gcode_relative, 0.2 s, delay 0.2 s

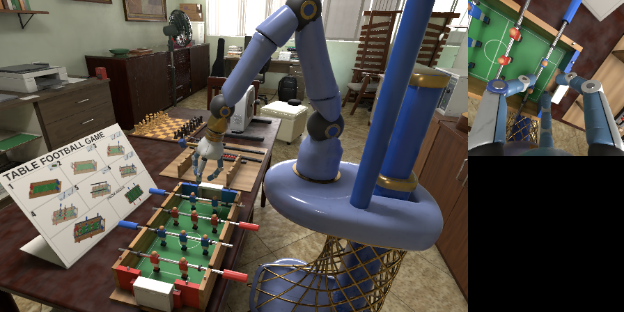R 428 138 156, 26 5 -96, 3 -100 -4, 37, tips 0 -27 146, 23 13 146, -23 14 146. Base. Camera 130 840 620, 23 -86 -45, -96 -27 3

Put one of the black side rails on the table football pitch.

G91 G1 X7.6 Y-55.2 Z0.6 A-0.7 B-0.2 C-0.7 S37.3
